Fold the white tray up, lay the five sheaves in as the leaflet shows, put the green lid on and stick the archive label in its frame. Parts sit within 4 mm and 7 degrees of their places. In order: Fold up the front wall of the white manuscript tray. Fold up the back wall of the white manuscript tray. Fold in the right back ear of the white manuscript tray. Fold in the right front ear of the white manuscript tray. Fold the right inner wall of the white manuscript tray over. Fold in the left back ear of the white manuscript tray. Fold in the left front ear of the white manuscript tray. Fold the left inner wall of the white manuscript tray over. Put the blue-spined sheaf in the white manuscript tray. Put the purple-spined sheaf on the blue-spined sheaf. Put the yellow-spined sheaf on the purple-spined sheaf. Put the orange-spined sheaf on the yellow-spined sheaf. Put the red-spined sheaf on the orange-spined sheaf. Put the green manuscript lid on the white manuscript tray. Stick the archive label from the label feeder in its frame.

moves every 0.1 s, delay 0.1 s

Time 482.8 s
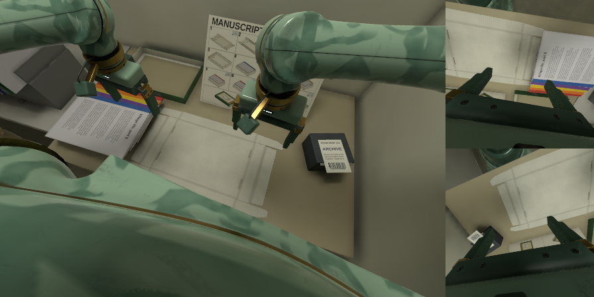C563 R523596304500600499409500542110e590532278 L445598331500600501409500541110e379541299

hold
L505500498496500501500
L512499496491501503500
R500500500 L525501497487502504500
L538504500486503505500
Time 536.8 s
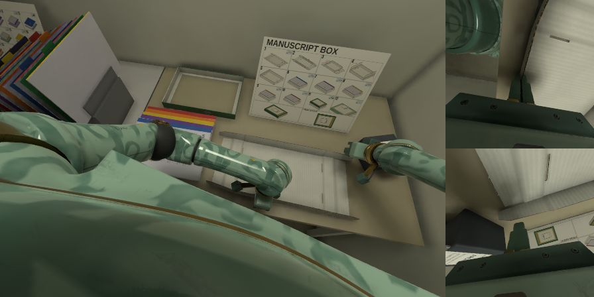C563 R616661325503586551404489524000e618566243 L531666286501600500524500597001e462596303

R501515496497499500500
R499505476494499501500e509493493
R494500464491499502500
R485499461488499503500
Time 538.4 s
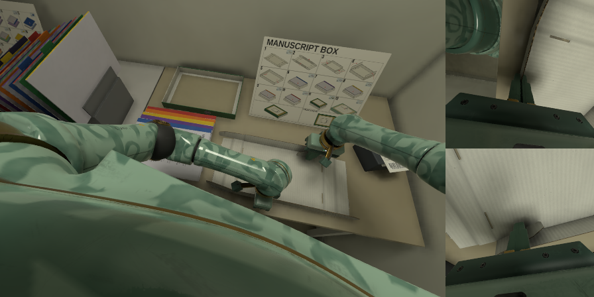C563 R583668322490599502403490524000e598569264 L532666286501600500524500597001e462596303

hold
R501500499
R507500482503500499500
R515500465505500498500
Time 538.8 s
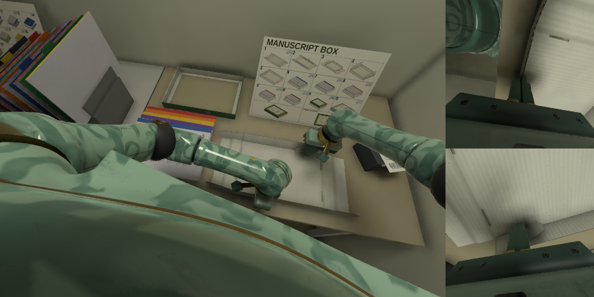C563 R582668324490599502403490524000e596570265 L532666286501600500523499597001e462596303

R526498461509501498500
R533495468513502498500e543483463
R536489481514502497500
R535482492513501497500
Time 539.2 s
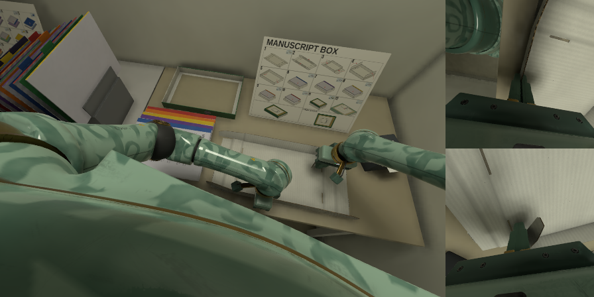C563 R592667311494599515403490524000e613564252 L531666286501600500523500597001e462596303

R526472498509501498500
R515466497
R506477479498500501500
R500493458493499502500
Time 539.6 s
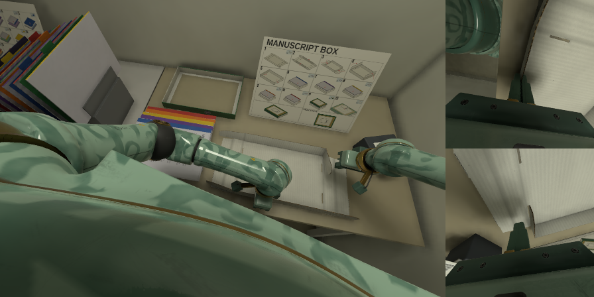C563 R603656308497596528404490524000e623556241 L531666286501600500523500597001e462596303

R498503446491499502500e512491475
R497504443490499502500
R497504444490499502500
R497504445490499502500
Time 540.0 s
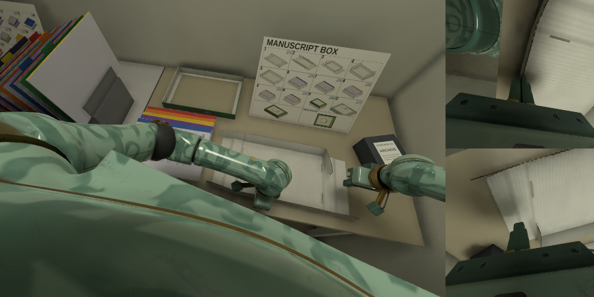C563 R603655288494598518404490524000e628552230 L531666286501600500523500597001e462596303

R497505444490499503500
R497506447491499503500
R496514464494499502500e501508484
R495522484e497515499
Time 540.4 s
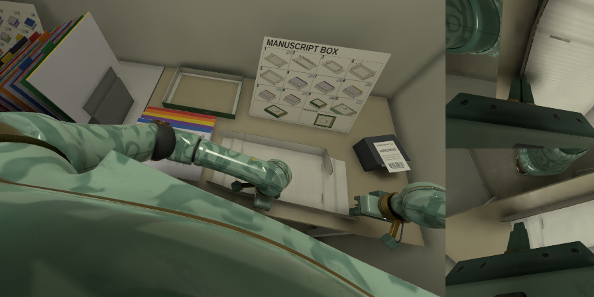C563 R601657266490599505404489524000e631551218 L531666286501600500523500597001e462596303

R496526497
R497523503
R502515512
R506504523
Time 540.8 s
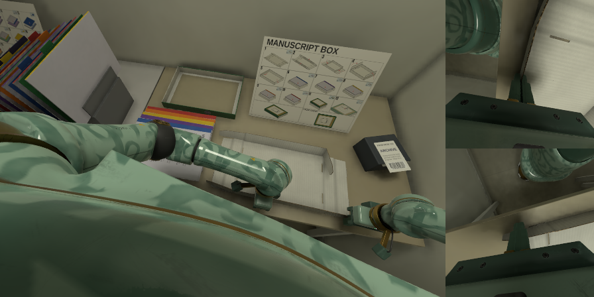C563 R600666262490599503403489524000e630557219 L531666285501600500524500597001e462596303

R505499532
R500499534
R490499536
R481499535
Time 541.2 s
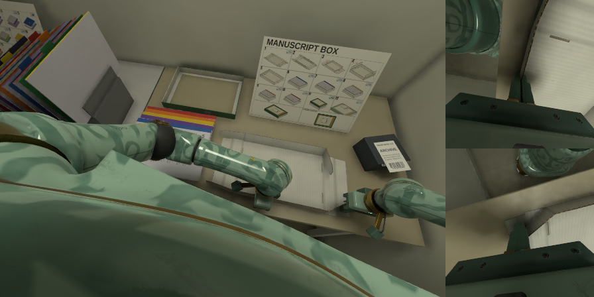C563 R601668274490599503404489524000e627559228 L531666286501600500523500597001e462596303

R472499529
R466499521
R464499512
R465500503e490503516
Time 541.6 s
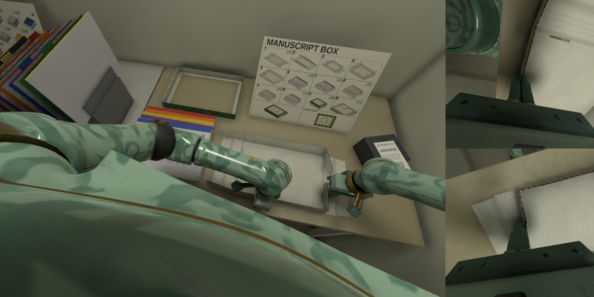C563 R591667287490599503403490524000e622562240 L531666286501600500523500597001e462596303

R467500494
R469500488500500500500
R475500483
R481500482
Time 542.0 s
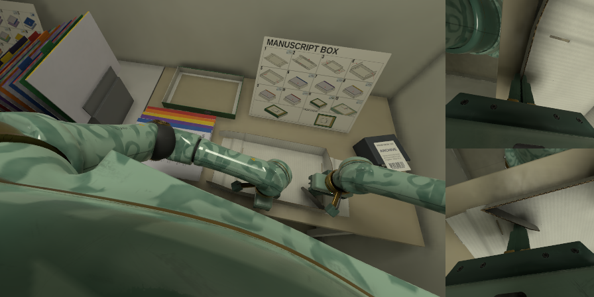C563 R577668285490599503403490524000e618564244 L531666286501600500523500597001e462596303

R488500485
R493500490
hold
hold
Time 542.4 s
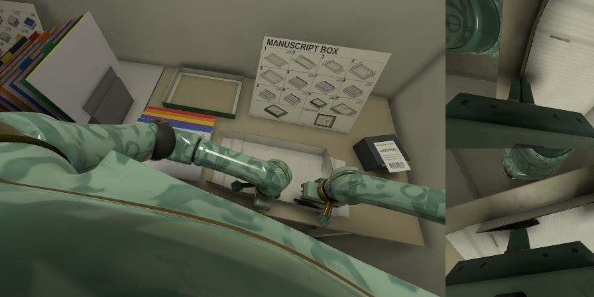C563 R571668280490599503403490524000e618565243 L531666286501600500523500597001e462596303

hold
hold
R501498501
R509491510
R518482520
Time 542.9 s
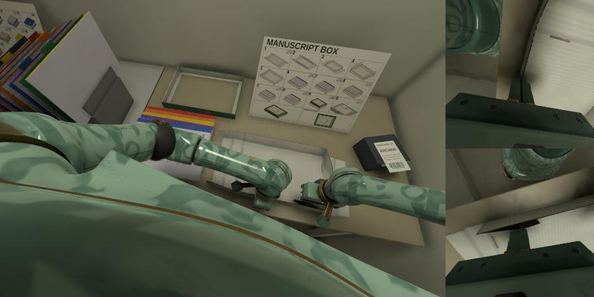C563 R571667280490599503403490524000e619565243 L531666286501600500523500597001e462596303

R521473520
R522469514
R528476508500500502500
R538485505501500505500
